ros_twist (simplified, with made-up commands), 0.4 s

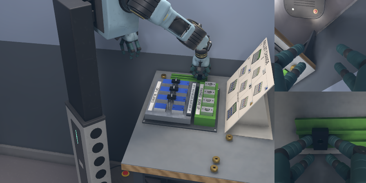R 537 -31 -11, 20 19 -96, -70 72 -1, 21, tips 19 -18 131, 19 19 131, -19 17 131, -19 -18 131. L 242 182 104, 0 0 -100, -8 100 0, 52, tips 19 34 131, 19 -34 131, -19 -34 131, -19 34 131. Base. Camera -548 -1219 922, 42 72 -55, 85 -52 -3

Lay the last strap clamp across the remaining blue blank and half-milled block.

right_twist: {linear: {x: -0.010, y: -0.005, z: 0.041}, angular: {x: 0.00, y: 0.00, z: -0.04}}
right_gripper: {position: 0.004}
right_thumb: {thumb_x: 0.000, thumb_y: 0.023, thumb_z: -0.007}
right_index: {index_x: 0.000, index_y: -0.038, index_z: -0.015}
right_middle: {middle_x: 0.000, middle_y: -0.033, middle_z: -0.014}
right_ring: {ring_x: 0.000, ring_y: 0.029, ring_z: -0.012}
left_twist: {linear: {x: 0.000, y: 0.000, z: 0.000}, angular: {x: 0.00, y: 0.00, z: 0.00}}
left_gripper: {position: 0.052}
left_thumb: {thumb_x: 0.000, thumb_y: 0.000, thumb_z: 0.000}
left_index: {index_x: 0.000, index_y: 0.000, index_z: 0.000}
left_middle: {middle_x: 0.000, middle_y: 0.000, middle_z: 0.000}
left_ring: {ring_x: 0.000, ring_y: 0.000, ring_z: 0.000}
cmd_vel: {linear: {x: 0.000, y: 0.000}, angular: {z: 0.000}}
